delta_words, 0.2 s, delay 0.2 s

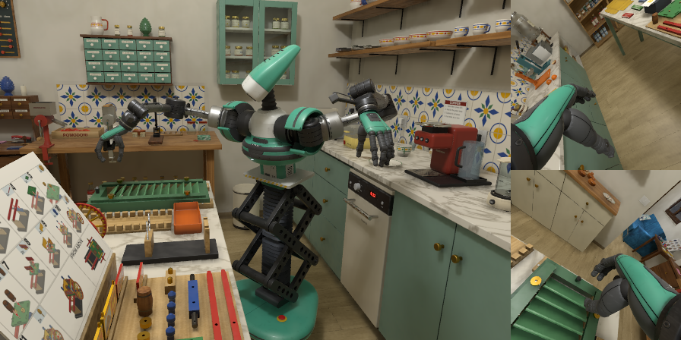R -563 330 1399, -3 100 -4, -98 -4 -19, 45, tips 15 17 124, 24 77 125, 6 77 126, -10 41 66, -21 39 60. L 339 236 1061, -1 100 -1, -19 1 98, 96, tips 15 12 123, 21 -106 124, 4 -106 125, -13 -107 122, -28 -104 102. Base. Camera 1366, 0 25 97, 100 -2 0

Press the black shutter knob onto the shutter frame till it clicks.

done
